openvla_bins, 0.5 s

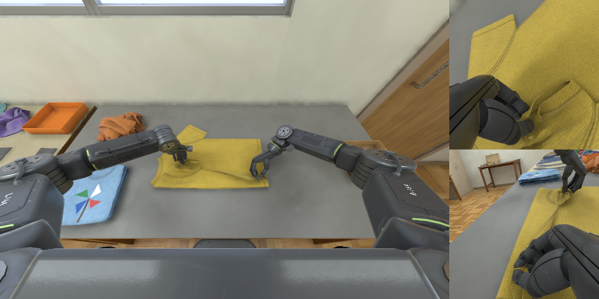R 142 113 616, -7 99 9, -99 -7 8, 0, tips 14 36 102, 18 49 105, 3 49 104, -11 46 102, -23 47 92. L -185 58 670, 0 84 54, 0 54 -84, 0, tips 13 -38 103, 18 -49 105, 3 -47 104, -10 -43 102, -23 -45 92. Base. Head 0 54. Camera 1385, 0 -58 -82

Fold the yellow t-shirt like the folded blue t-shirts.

128 123 132 131 128 128 0 128 128 128 128 128 128 128 128 128 128 128 128 128 128 128 127 122 133 133 128 128 0 128 128 128 128 128 128 128 128 128 128 128 128 128 128 128 128 128 128 128 128
